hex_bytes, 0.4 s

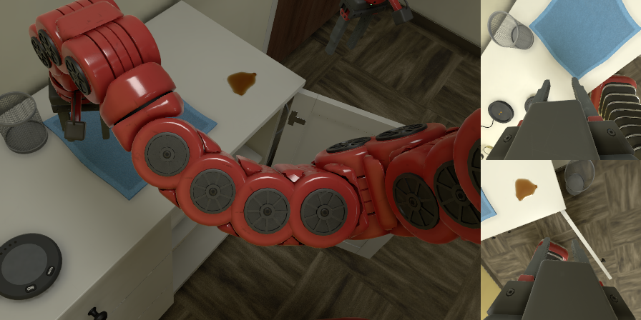R 281 603 693, -6 100 7, 89 2 45, 44. L -183 617 438, -10 99 12, 97 7 22, 44. Camera 1584, 10 83 55, 99 -12 0

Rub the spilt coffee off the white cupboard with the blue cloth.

9E63909F69239A23607338478067ED8B8A12675733
